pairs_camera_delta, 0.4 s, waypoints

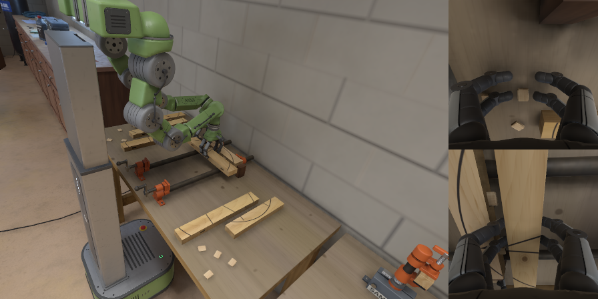R -73 19 1343, -12 85 52, -76 25 -59, 53, tips 18 -34 146, 18 35 146, -18 35 146, -18 -34 146. L -145 -72 1619, -13 85 52, -78 24 -58, 32, tips 18 24 131, 18 -24 131, -18 -24 130, -18 24 130. Base. Camera 807, 13 -85 -52

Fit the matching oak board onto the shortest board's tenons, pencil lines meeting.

R: position x=-1 y=+6 z=+3 rotation rx=-0.2 ry=-0.1 rz=+0.1 grip=-15 thumb thumb_x=+0 thumb_y=+14 thumb_z=-3 index index_x=+0 index_y=-21 index_z=-5 middle middle_x=+0 middle_y=-20 middle_z=-4 ring ring_x=+0 ring_y=+21 ring_z=-5 | L: position x=-1 y=+7 z=+4 rotation rx=+0.1 ry=+0.1 rz=-0.2 grip=-1 thumb thumb_x=+0 thumb_y=-1 thumb_z=+0 index index_x=+0 index_y=+0 index_z=+0 middle middle_x=+0 middle_y=+0 middle_z=+0 ring ring_x=+0 ring_y=+0 ring_z=+0 | base forward=+0 left=+0 turn_left=+0.0
